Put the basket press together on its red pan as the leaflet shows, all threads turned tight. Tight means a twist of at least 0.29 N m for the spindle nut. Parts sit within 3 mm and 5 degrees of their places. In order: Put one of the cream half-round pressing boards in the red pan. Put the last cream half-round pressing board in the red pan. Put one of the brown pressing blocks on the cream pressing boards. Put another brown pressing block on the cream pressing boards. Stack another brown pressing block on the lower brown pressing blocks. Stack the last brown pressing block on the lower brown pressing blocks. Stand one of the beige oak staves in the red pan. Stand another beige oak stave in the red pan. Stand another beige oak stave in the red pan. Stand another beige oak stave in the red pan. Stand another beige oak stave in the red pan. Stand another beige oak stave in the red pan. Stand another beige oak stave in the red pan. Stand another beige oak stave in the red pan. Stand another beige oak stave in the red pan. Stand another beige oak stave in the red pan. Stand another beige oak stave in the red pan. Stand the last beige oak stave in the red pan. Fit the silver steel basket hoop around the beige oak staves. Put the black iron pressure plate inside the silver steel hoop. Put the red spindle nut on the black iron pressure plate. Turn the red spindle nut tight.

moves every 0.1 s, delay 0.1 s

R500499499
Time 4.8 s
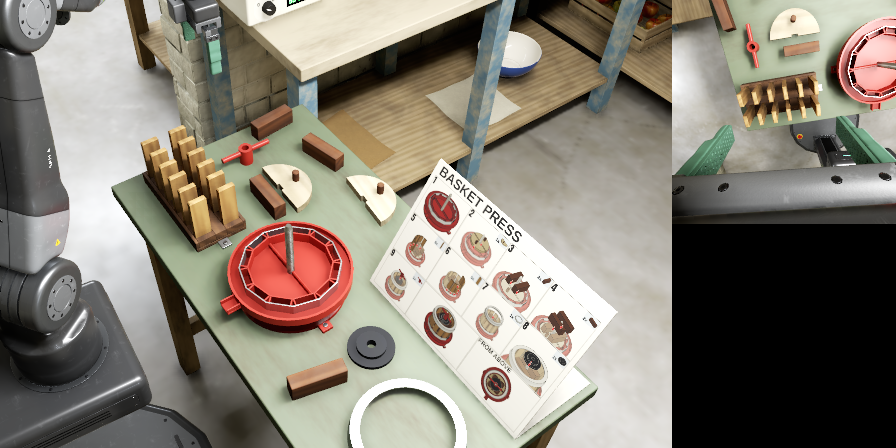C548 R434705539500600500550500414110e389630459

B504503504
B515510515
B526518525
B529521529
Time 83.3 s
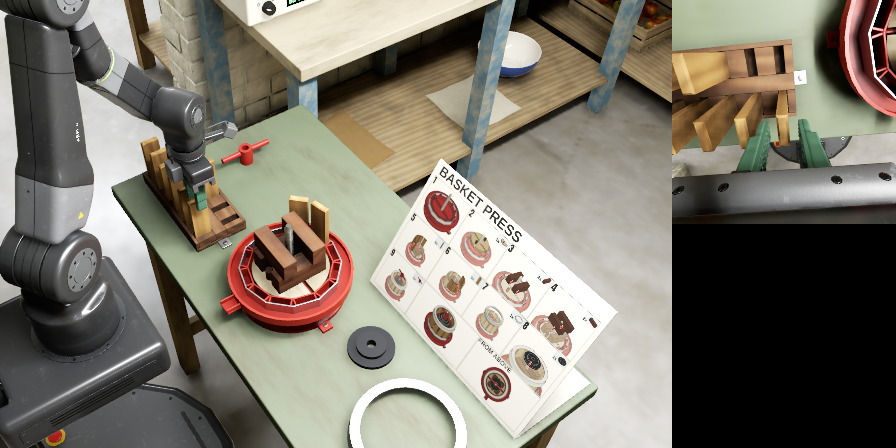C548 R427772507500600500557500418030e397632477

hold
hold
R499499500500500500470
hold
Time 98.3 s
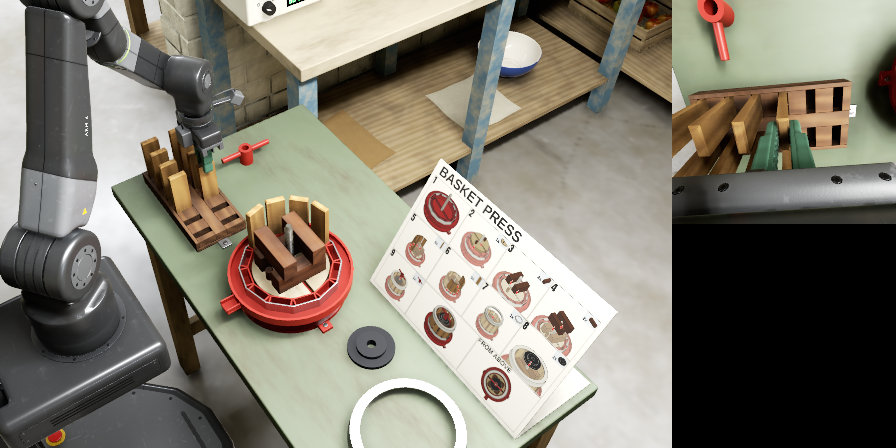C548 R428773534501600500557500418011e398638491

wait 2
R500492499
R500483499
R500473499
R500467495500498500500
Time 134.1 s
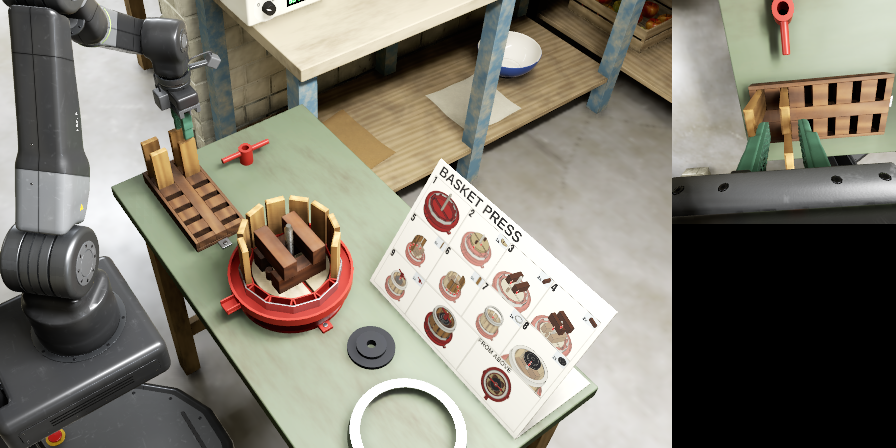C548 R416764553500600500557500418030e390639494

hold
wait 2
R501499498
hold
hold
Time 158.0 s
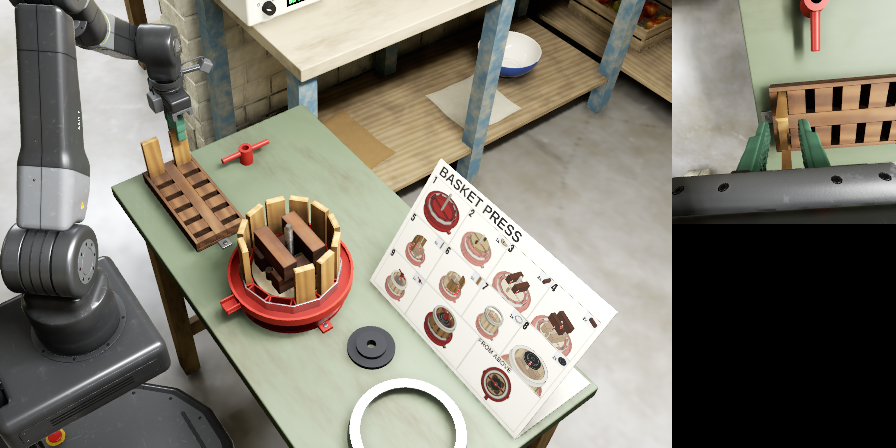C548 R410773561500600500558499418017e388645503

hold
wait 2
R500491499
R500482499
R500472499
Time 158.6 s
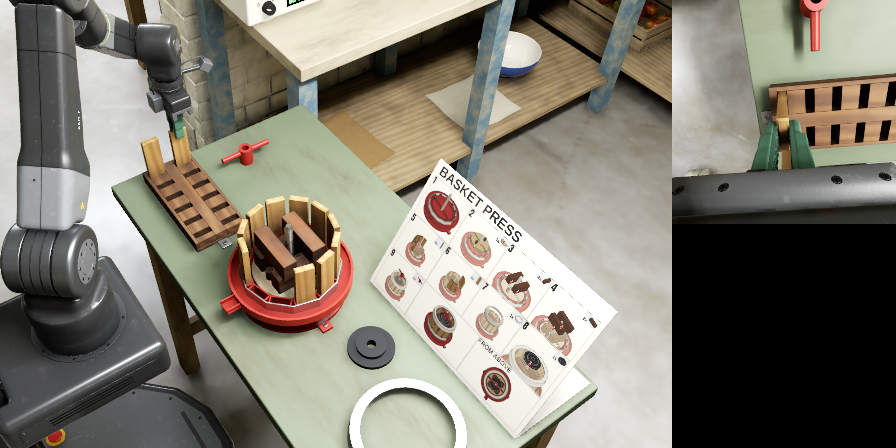C548 R410771561500600500558499418011e388643501

R501465497500501500500
R506457487500503500500
R512455474500505500500
R520460461500507500500
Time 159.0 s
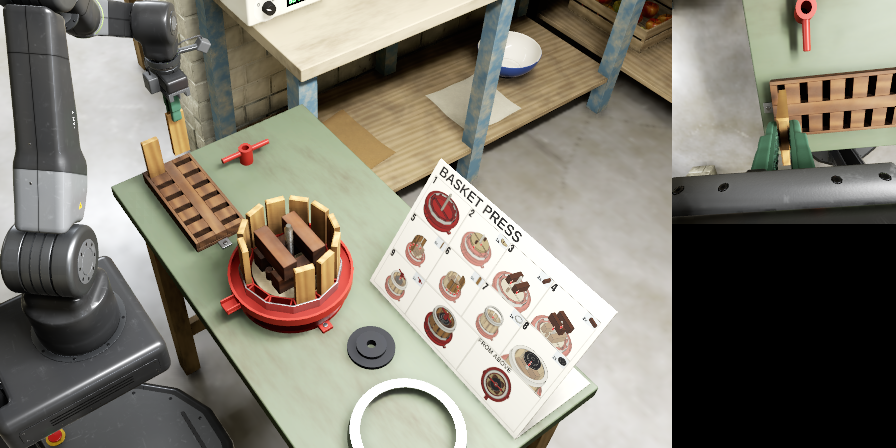C548 R411755557500600500555500416011e388635488

R525469453500509500500
R527477448500510500500
R528482446500511500500
R528485445499511500500
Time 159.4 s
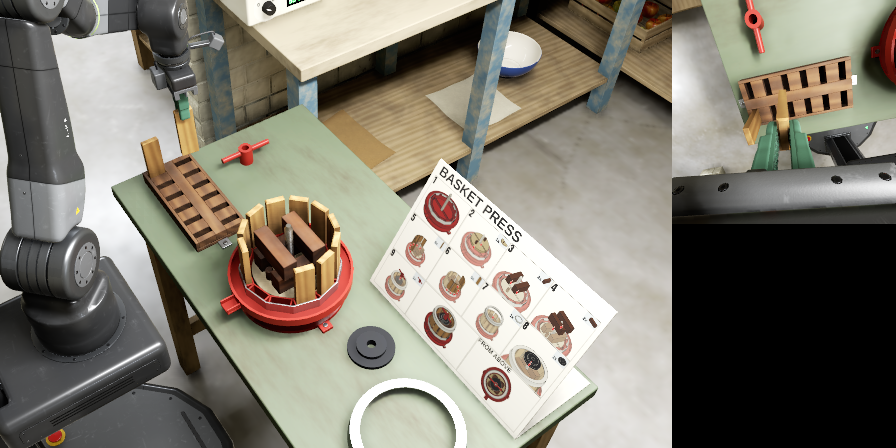C548 R422742537500600501543501410011e390628468

R529485445499511500500
R529485445500511500500
R529485444500511500500
R529485445499510499500
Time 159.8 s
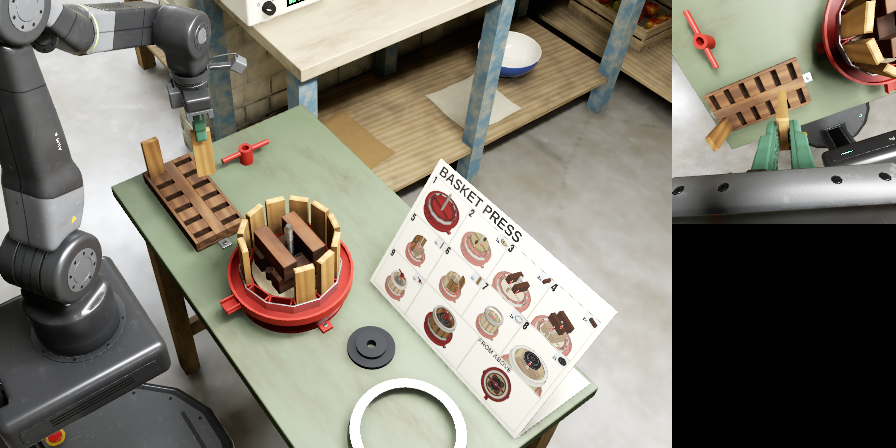C548 R435736513499600501527501404011e388624451

R529485445499510499500
R529485446499511500500
R529485445499511500500
R530485445499511499500
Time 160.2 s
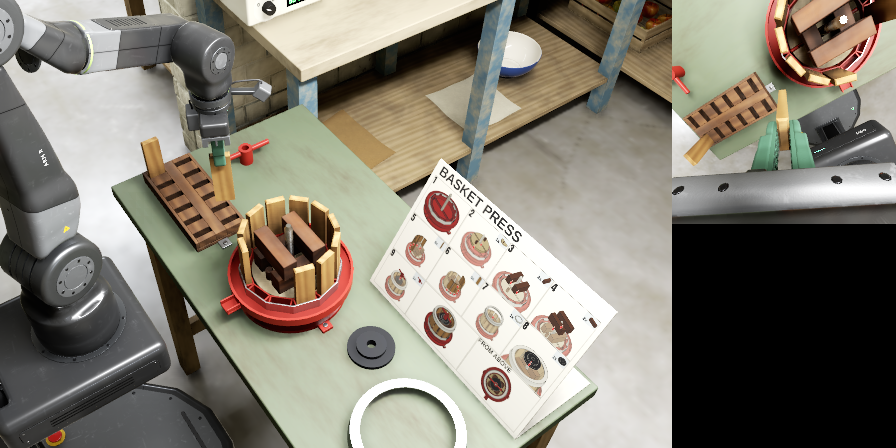C548 R447729490499600501511501401011e383623440

R530486445499511499500
R530488445499511500500
R530492446499511500500
R531505450499511500500
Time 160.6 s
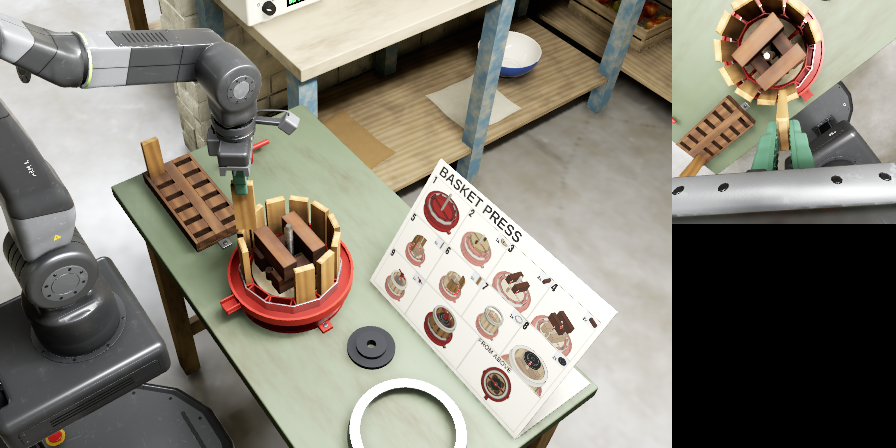C548 R459723466499600501495501400011e382623439

R529522458499510500500
R521541477499507499500
R511554497499503499500
R505553507
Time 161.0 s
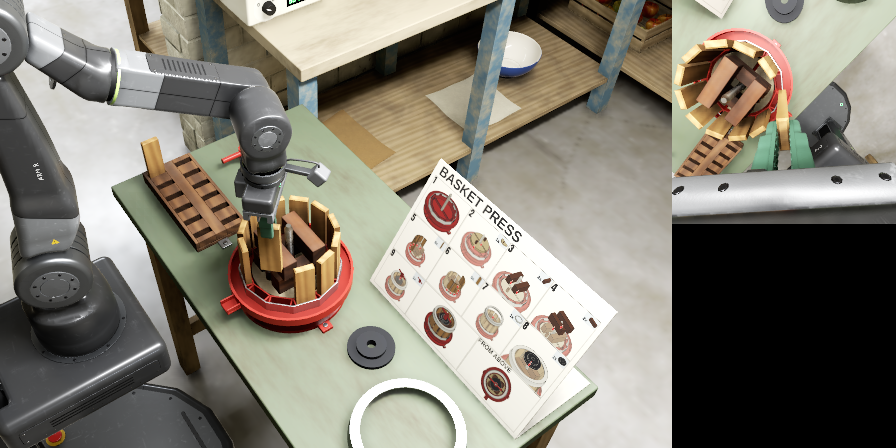C548 R469736452500600501482501402011e396624444

R503545509
R501533506
R499522504
R499511502
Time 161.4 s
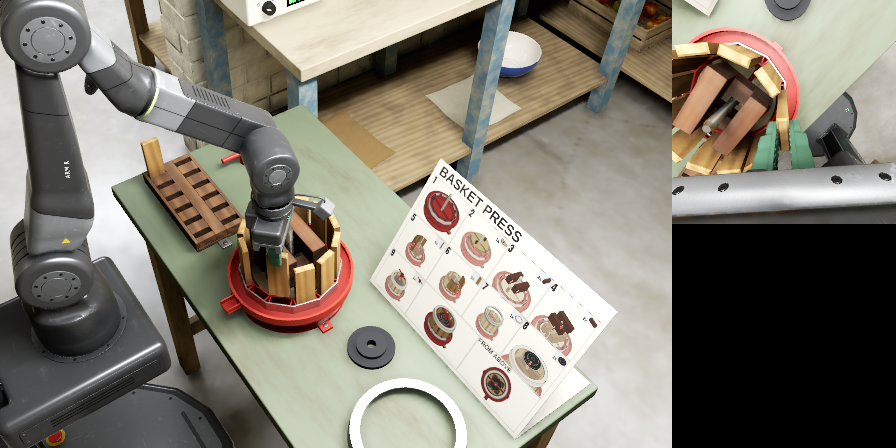C548 R471753455500600500483500402011e408627449

hold
hold
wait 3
R499500501
hold
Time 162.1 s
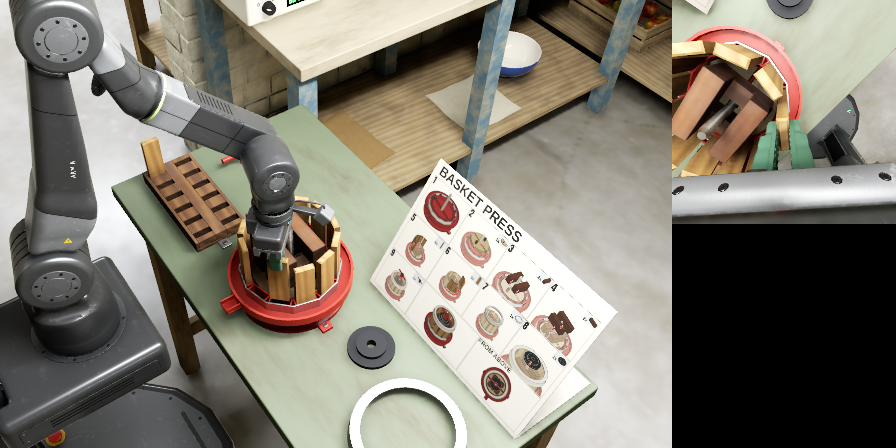C548 R471755455500600500483500402011e409627449

hold
hold
R499501500
R499504500
R499506500
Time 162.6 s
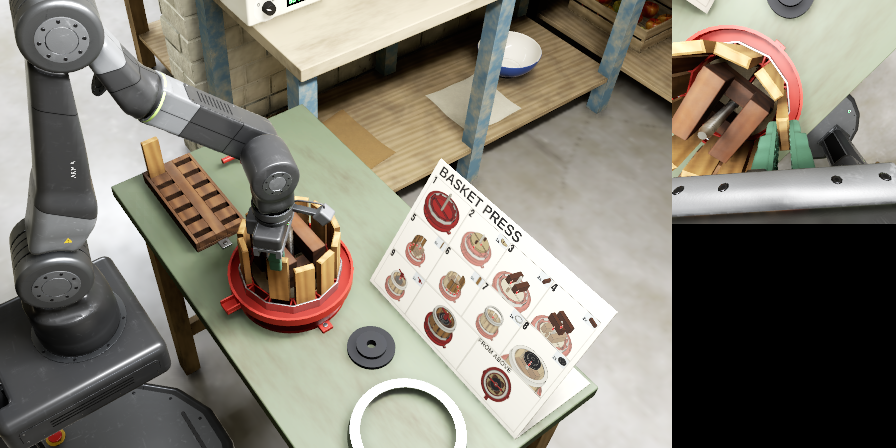C548 R470756455500600500483500402011e410628449

R500507500
R500509500
R499509500
R499509500
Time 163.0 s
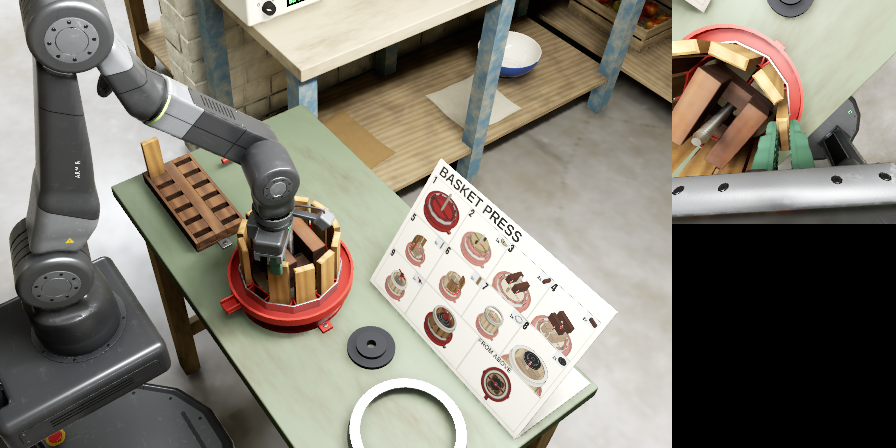C548 R470759455500600500483500402011e413629451

R499509500
R499507500
R499505500500500500511
hold
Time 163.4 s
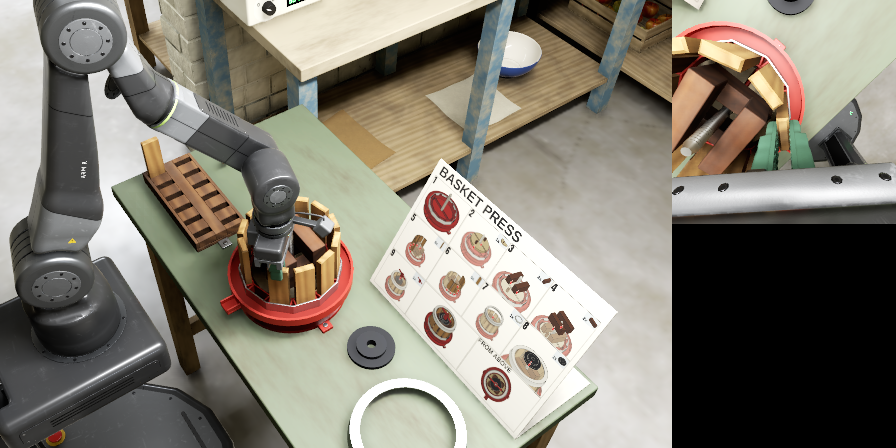C548 R470763456500600500483500402011e416630452

R499501500
hold
hold
hold
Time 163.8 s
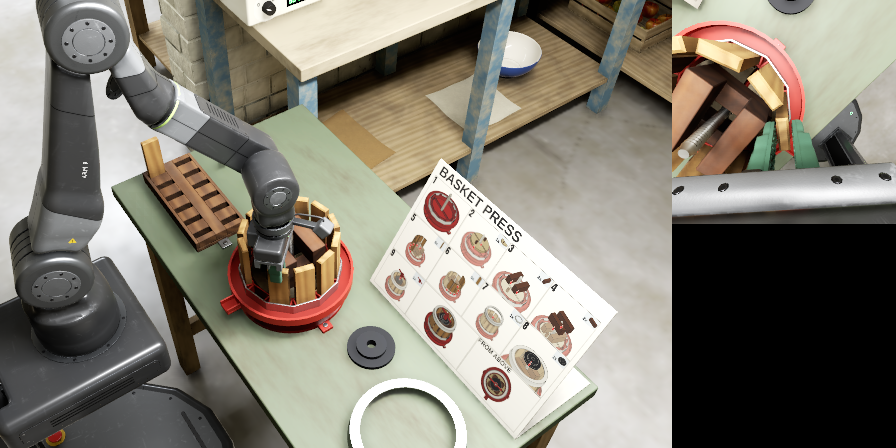C548 R470764456500600500483500402022e416630452

hold
hold
hold
R499489500
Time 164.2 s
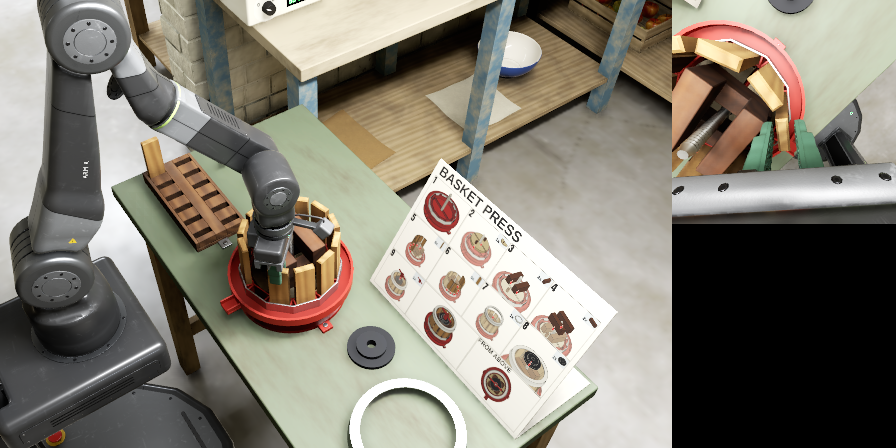C548 R470764456500600500483500402022e416630452

R498479502500500500508
R489472513500497500500
R479471526500494500500
R469480538500491500500
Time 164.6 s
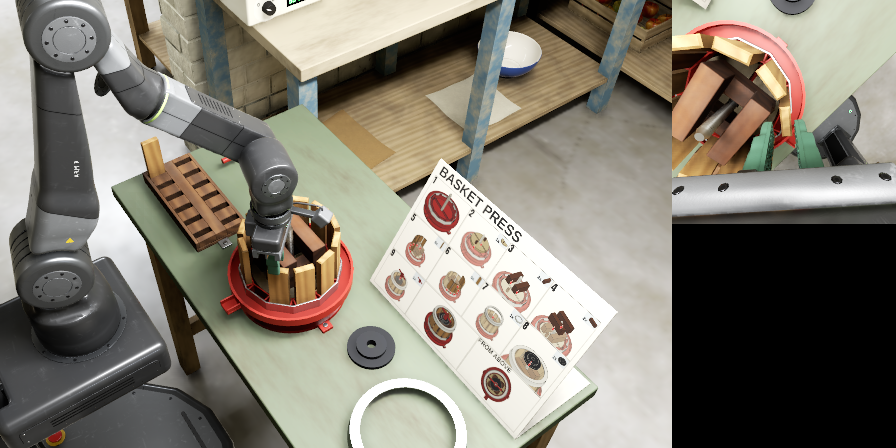C548 R468754459500600500486500401023e404626449

R463492546500489500500
R461500551500488500500
R461505551500488501500
R461507551500488501500
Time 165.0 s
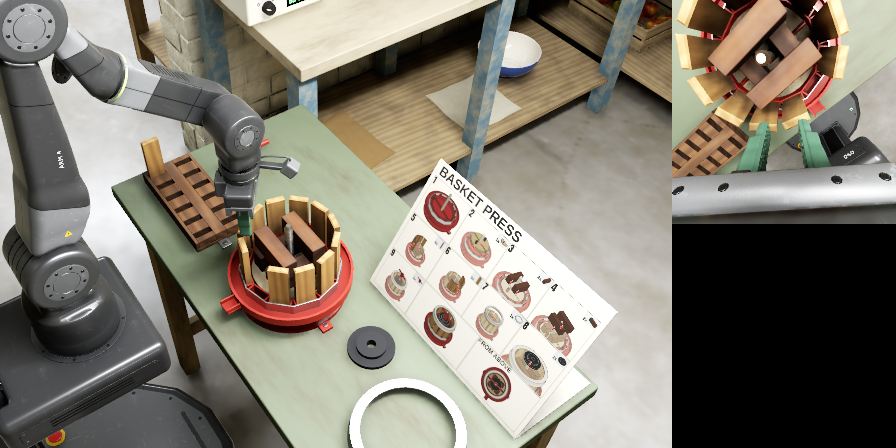C548 R452751480501600499502499400030e395625452

R460508551501488501500
R460508551501488501500
R461507550501488500500
R461507551501488500500
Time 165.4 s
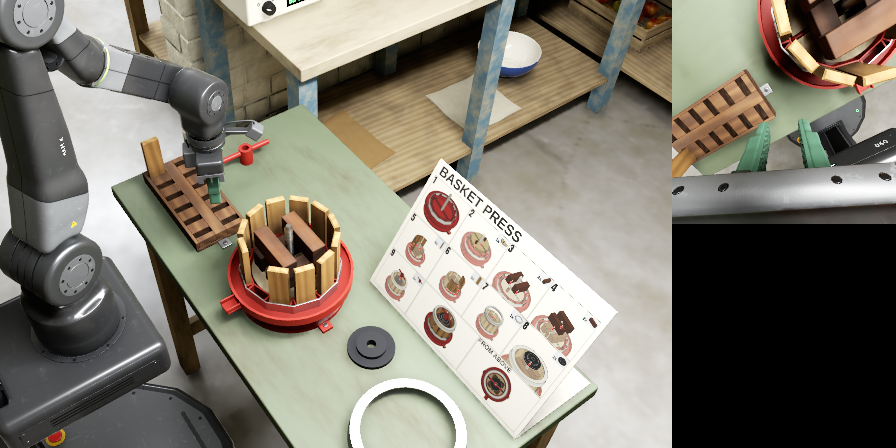C548 R435754501500600499520499402030e392626460

R460508551501488501500
R461508551501488501500
R461507551501488501500
R461507551500489501500
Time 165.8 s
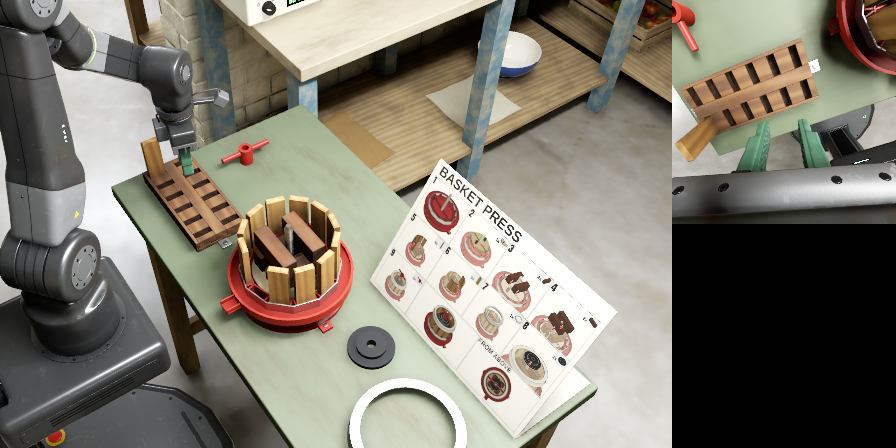C548 R418757523501600499537499407030e389629472

R461508550500489501500
R464510547501489501500
R468511542501490501500
R476511531501493500500
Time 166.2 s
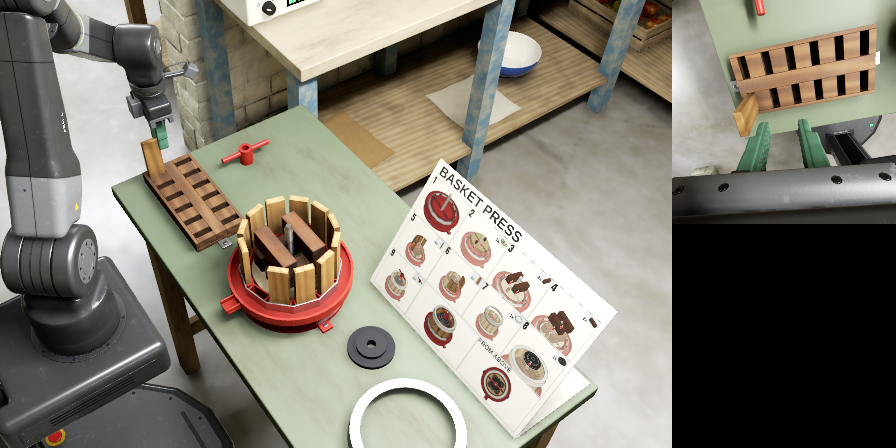C548 R402761544500600499552499415030e383635487

R485510519501495500500
R493506508
R498502502
hold
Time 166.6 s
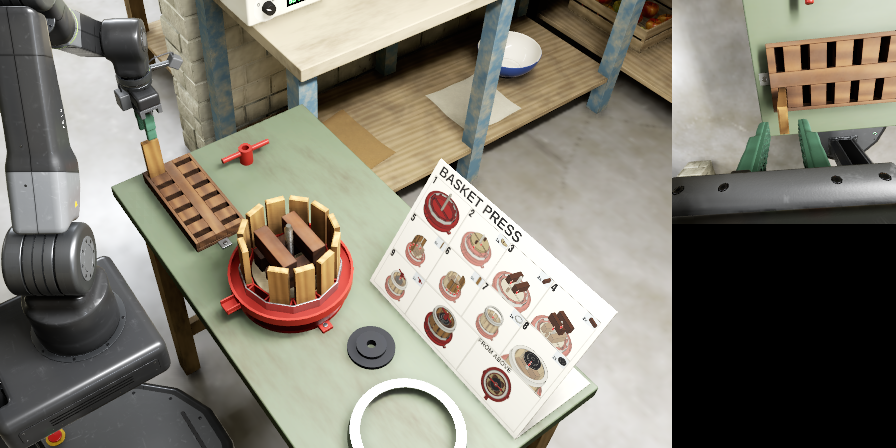C548 R396764552500600499557499418030e381637492

hold
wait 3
R501499498
hold
hold
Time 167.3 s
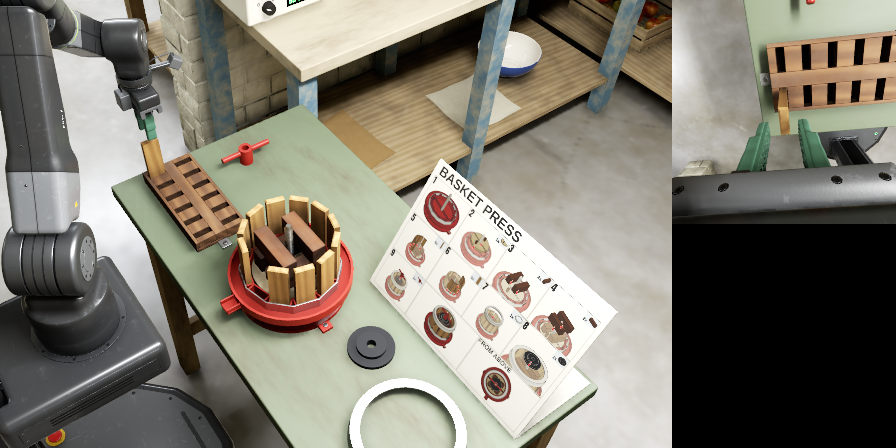C548 R396764552500600500557500418030e381637491

hold
R500504499
R499509499
R499514499
R500517498
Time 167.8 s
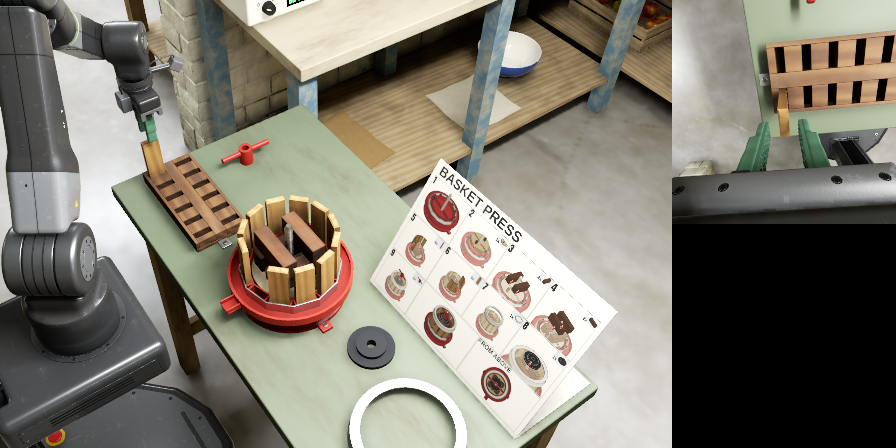C548 R396767552500600500557500418030e381639494

R500515499
R500511499
hold
hold
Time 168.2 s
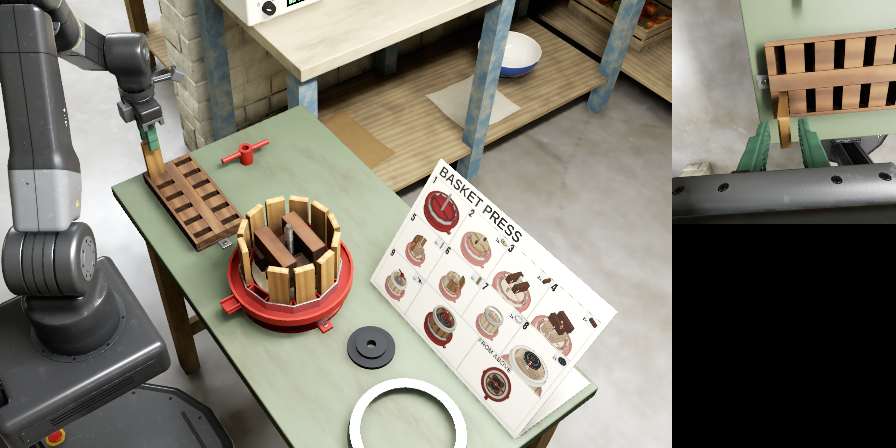C548 R396773552500600500557500418030e381641498

hold
R500500499500499500470
hold
hold
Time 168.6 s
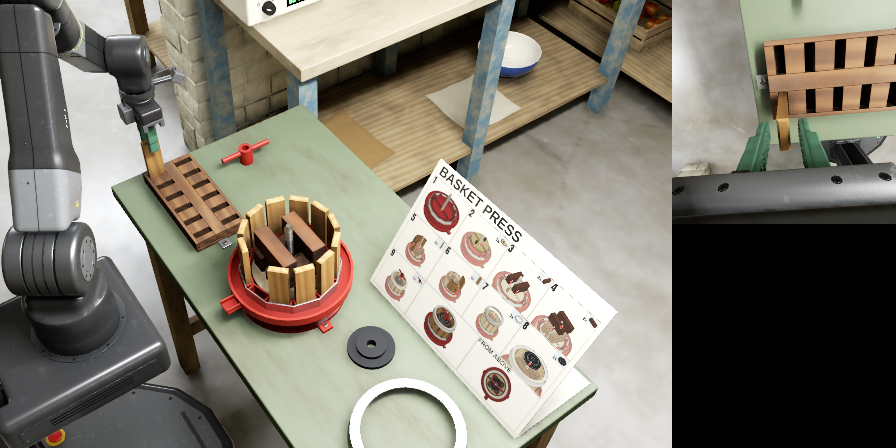C548 R396773552500600500558500418030e381641498

hold
hold
hold
hold
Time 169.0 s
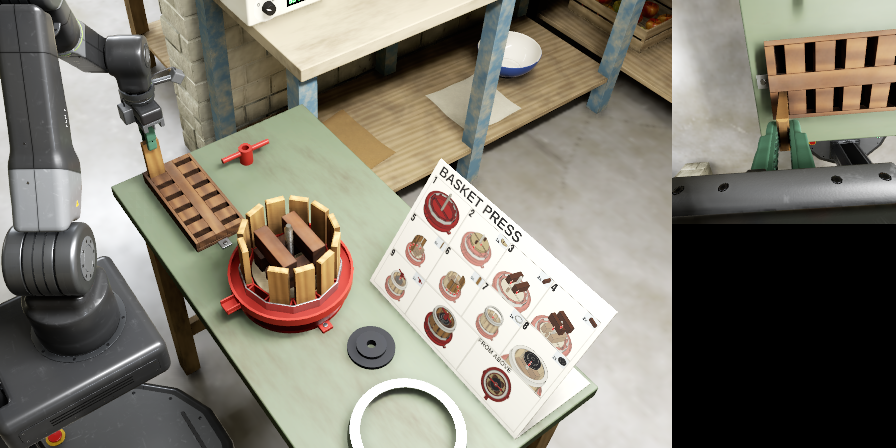C548 R396773552500600500558500418011e381641498

R501499499
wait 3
R500492499
R500483499
R500474499
R501469496500501500500
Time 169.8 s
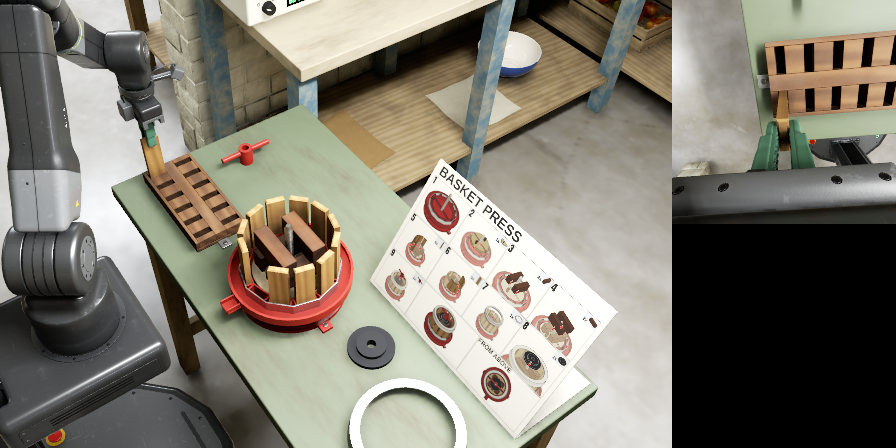C548 R396769552500600500558500418011e381638493

R509471480500507500500
R519477462500513500500
R525485451500517500500
R527490447500519500500
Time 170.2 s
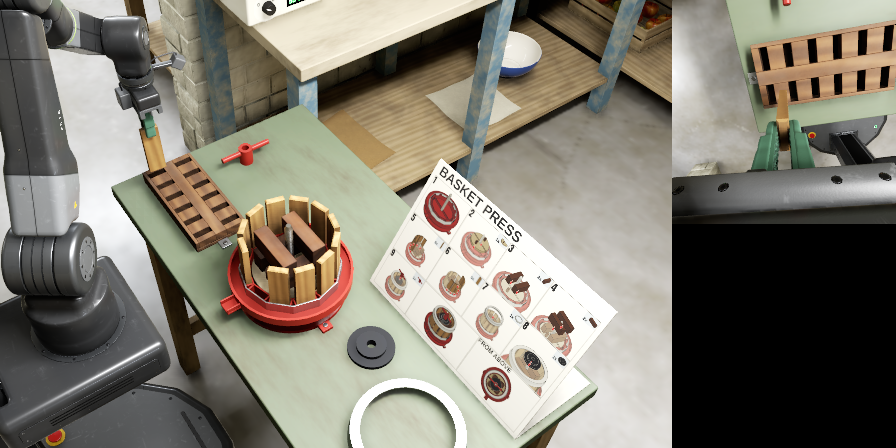C548 R402757541500600500546500411011e384631478

R527493446500520500500
R527494445499520500500
R527494445499519500500
R527494445499519500500
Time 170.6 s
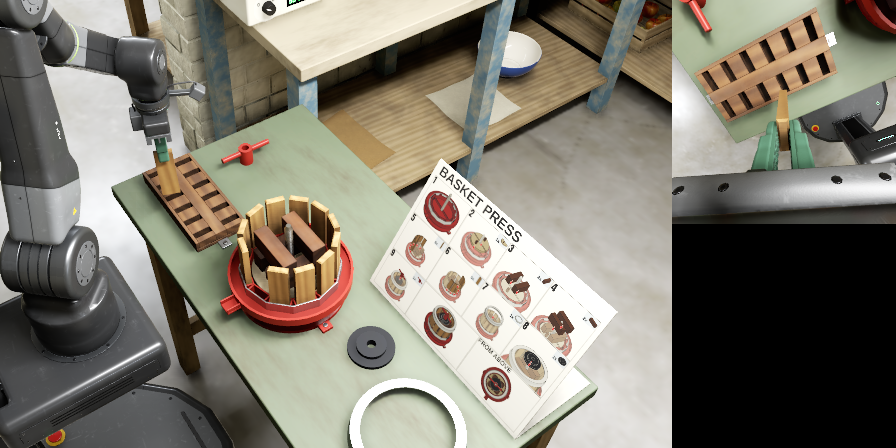C548 R413754517499600500518500402011e387626461

R528495445500519499500
R528495446500520499500
R528494446499520499500
R528494446499519500500
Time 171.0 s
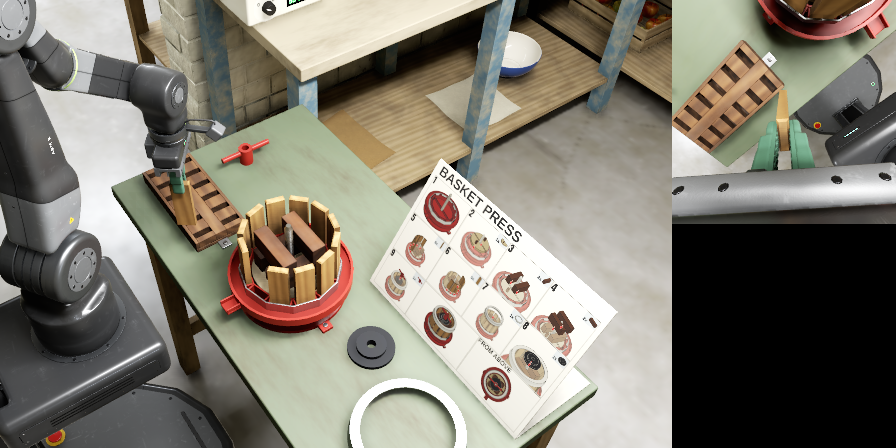C548 R425752494499600501489501401011e385624446

R528495446499519500500
R528495446499519499500
R529495446499520499500
R531496448499520500500
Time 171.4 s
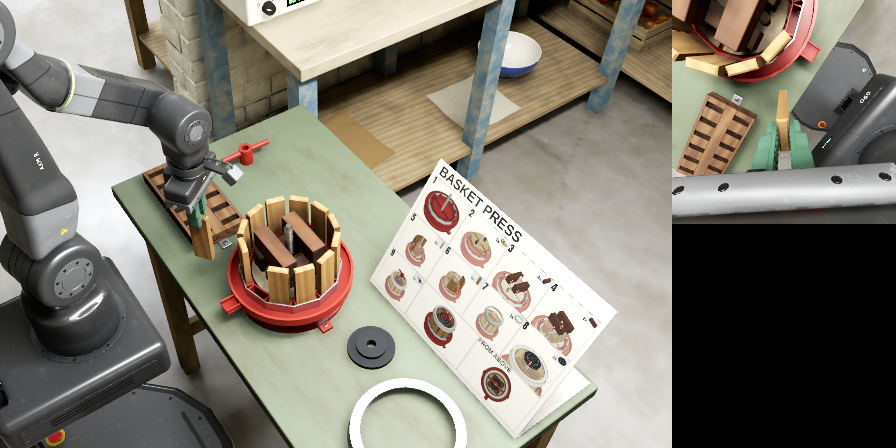C548 R437750470499600501461501408011e382623439

R537498455499520500500
R542501467498518499500
R538507492498511499500
R530511514
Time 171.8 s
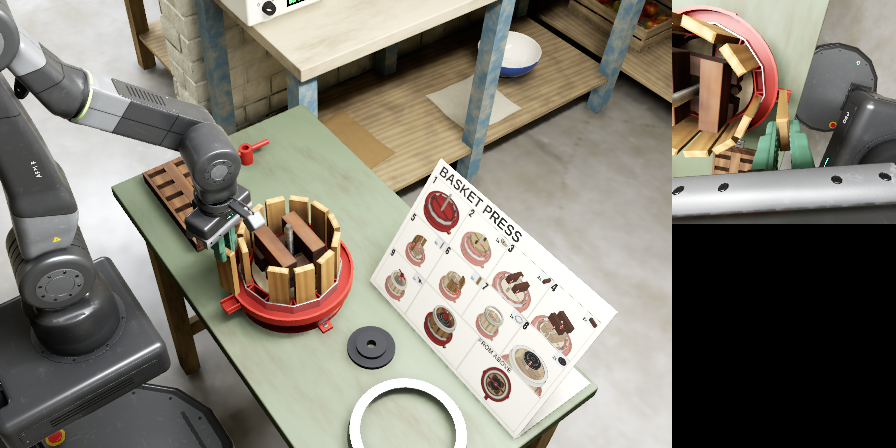C548 R452750454499600501437500423011e392624444

R520512519500501500500
R511511513
R505506506
hold
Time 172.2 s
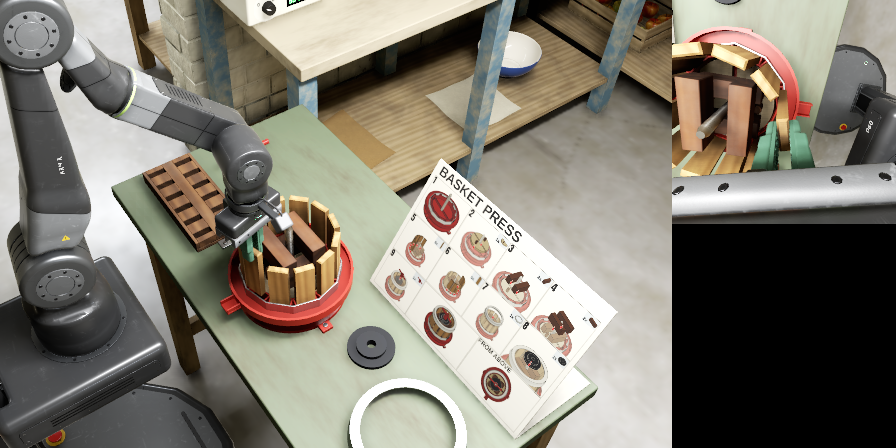C548 R460755460499600500435500424011e402626449

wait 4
R499500500
hold
hold
R499502501
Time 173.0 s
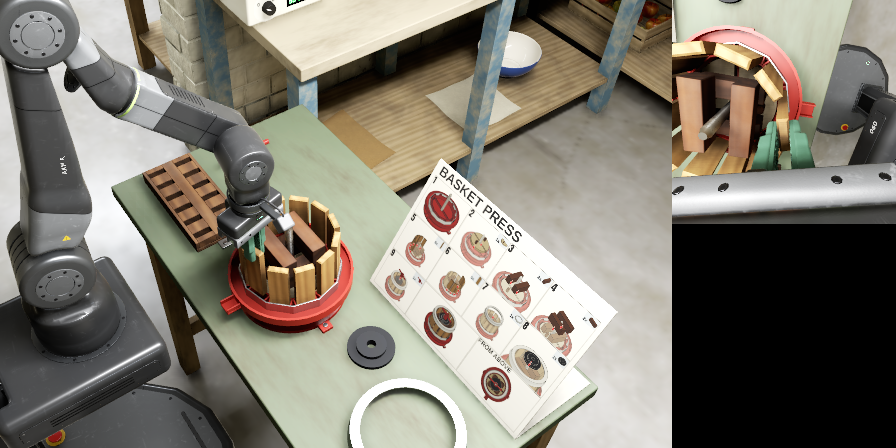C548 R460755460500600500435500424011e402626449

R499504501
R500506500
R500508500
R499509500
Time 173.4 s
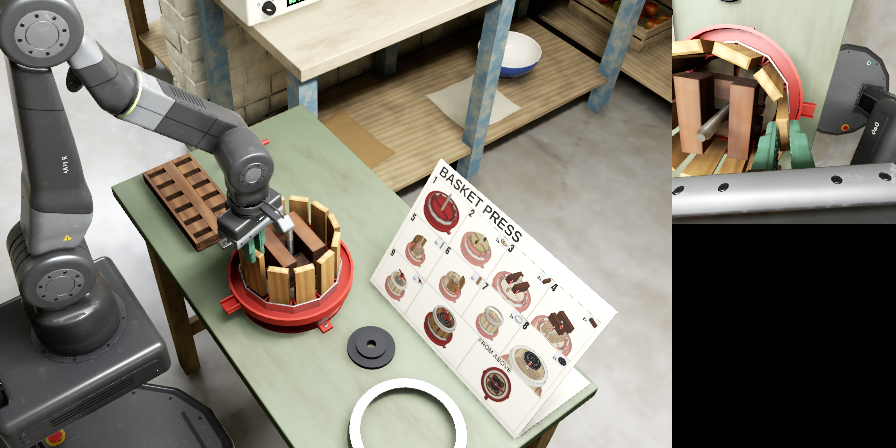C548 R460757460499600500435500424011e404626450

R499509500
R499510500
R499509500
R499507500500499500500
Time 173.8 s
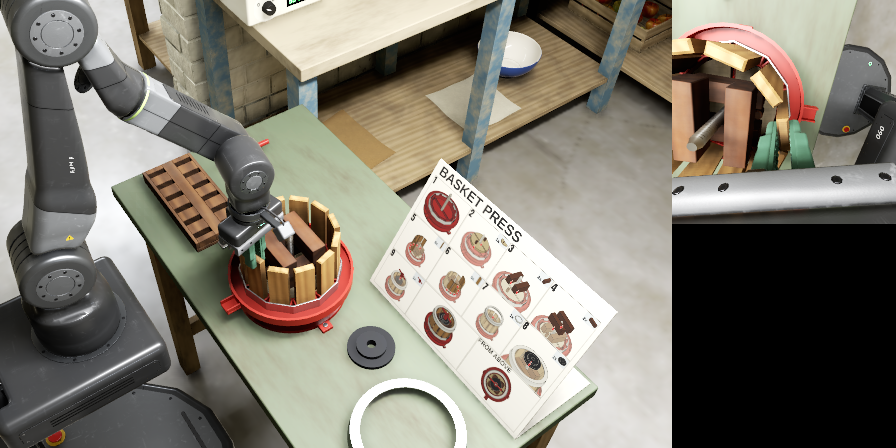C548 R460761460500600500435500424011e408627452

R500505500500499500511
R500503500500500500500
hold
R499500500
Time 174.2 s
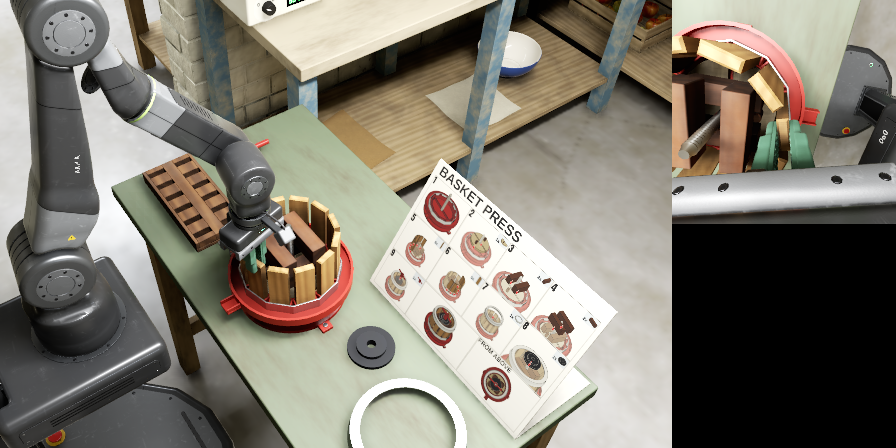C548 R460763460500600500436500423022e409628453

hold
hold
hold
hold
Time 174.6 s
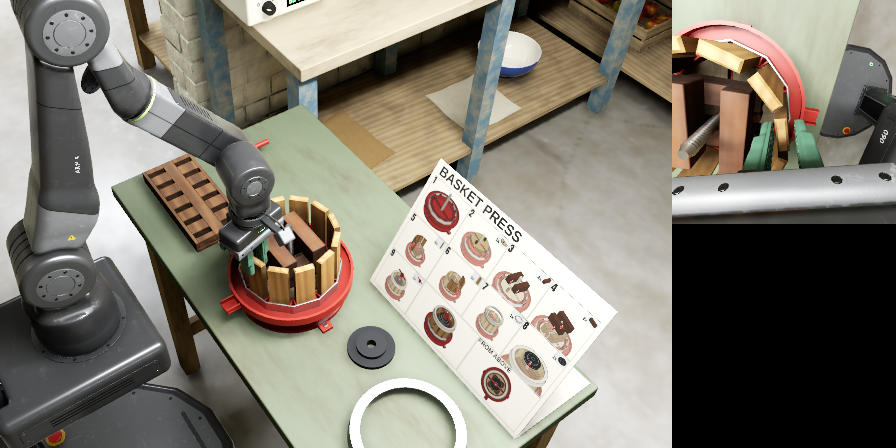C548 R460763460500600500436500423022e409628453

hold
hold
hold
hold
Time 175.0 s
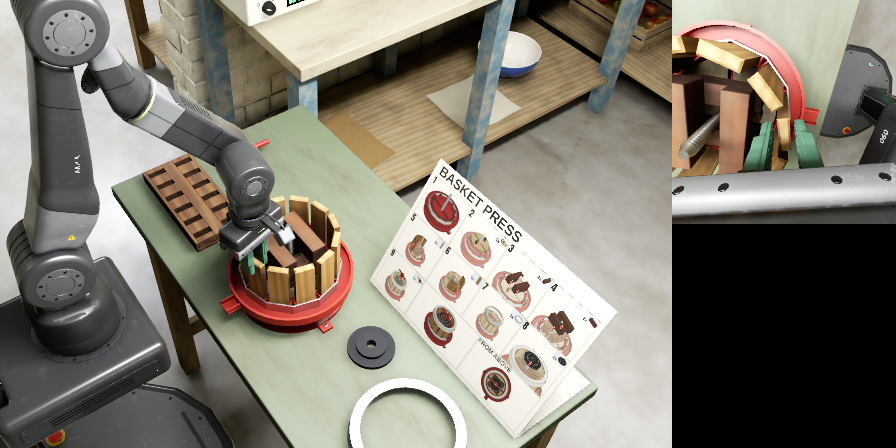C548 R460763460500600500436500423022e409628453

hold
hold
hold
hold
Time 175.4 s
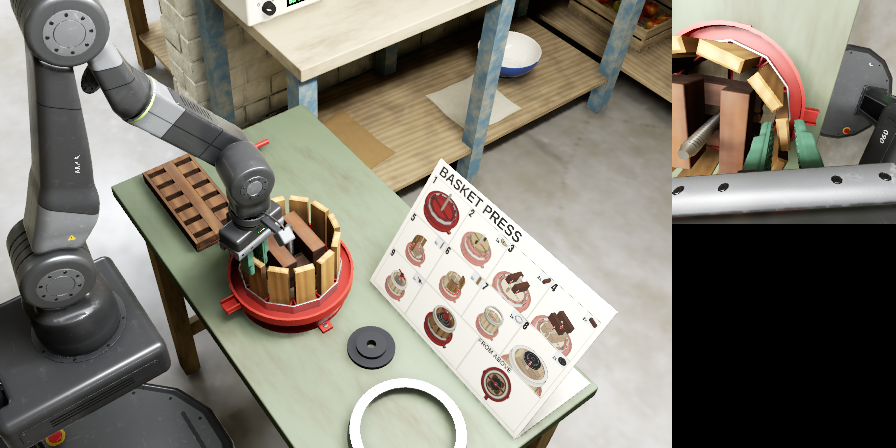C548 R460763460500600500436500423022e409628453

hold
hold
hold
hold
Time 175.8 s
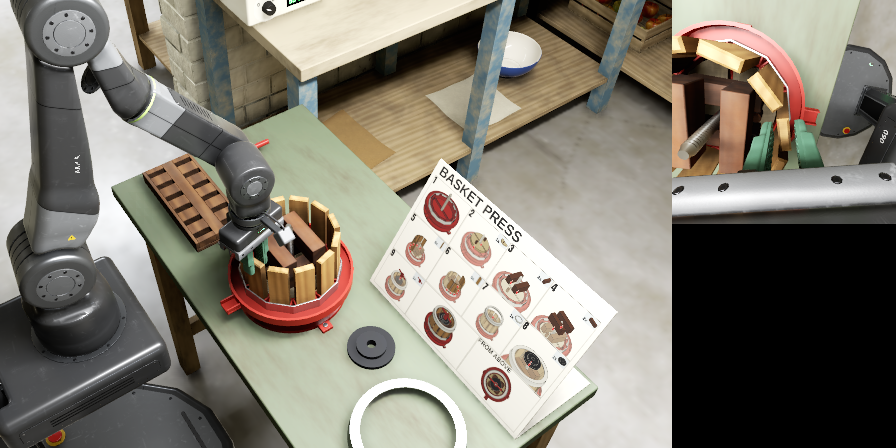C548 R460763460500600500436500423022e409628453

R500498500500500500526
R500490500
R502481498500499500500
R512475490500493500500
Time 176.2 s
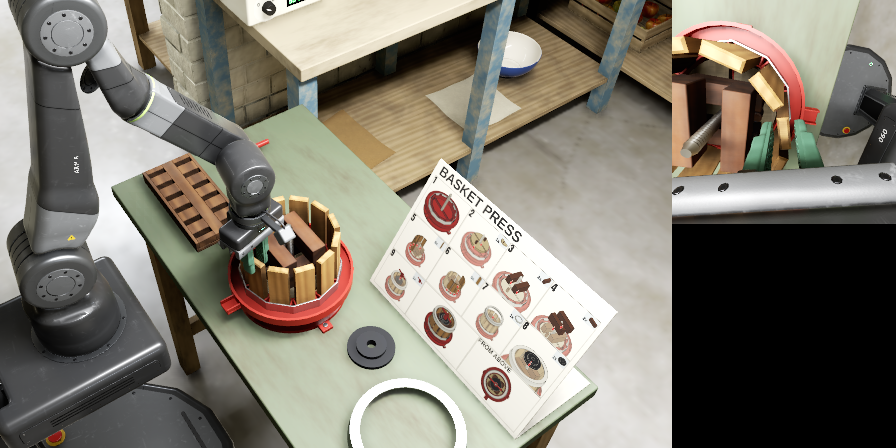C548 R460761461500600500436500423032e406627451

R525476482500487500500
R538487474500481500500
R546499468500477500500
R549508465499476500500
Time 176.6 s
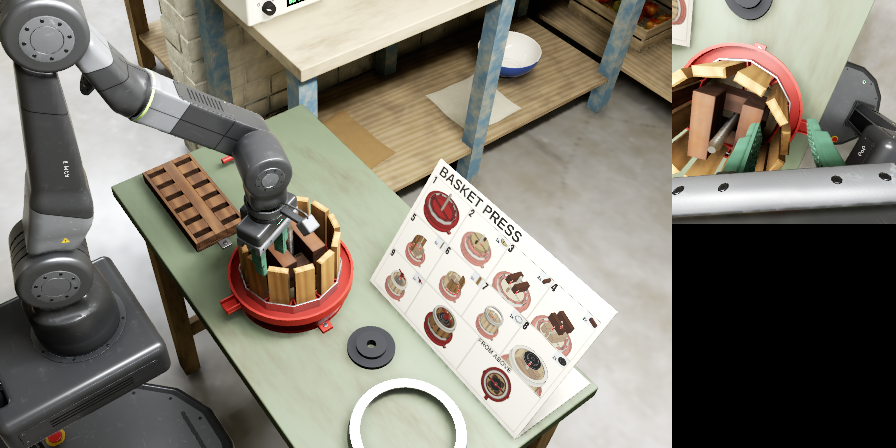C548 R473753452500600501455500411048e412628447

R549513465499476499500
R548515465500475499500
R548516466500475500500
R547519466499476500500
